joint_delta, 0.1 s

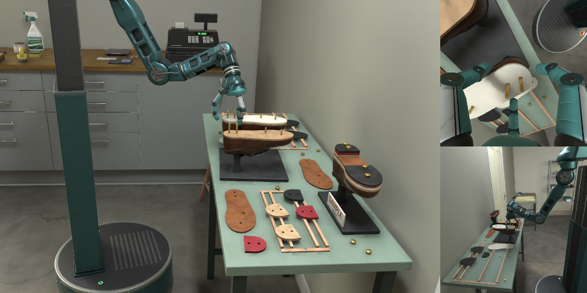R joints 28 21 96 -30 -90 -138, 445 -262 163, -2 0 -100, -20 98 0, 91, tips 0 -54 152, 46 26 153, -47 27 152. Torso joints 774. Base. Camera -98 -1633 657, 32 87 -39, 94 -33 3

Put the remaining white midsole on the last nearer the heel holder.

R498508525495475495499t500500500i500500500m500500500 B500500500
